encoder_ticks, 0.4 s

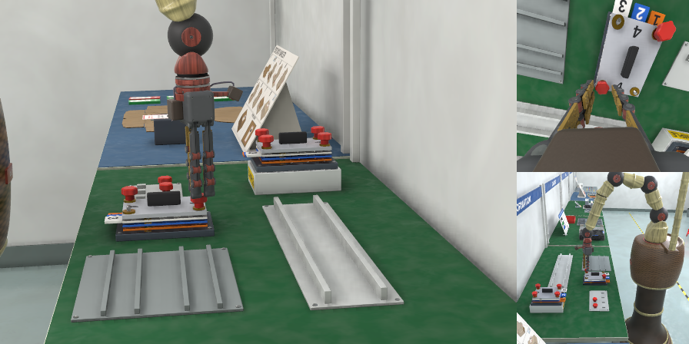R joints -1 26 44 90 1 19 164, 544 16 898, 1 1 -100, -27 96 0, 38. Torso joints 383. Base. Camera 469 -1563 1277, 12 97 -22, 99 -12 -2
2032,2345,2550,3067,2064,2266,3920,38,383,0,0,2048

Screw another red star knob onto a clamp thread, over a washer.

2003,2336,2550,3071,2066,2277,3640,41,383,0,0,2048
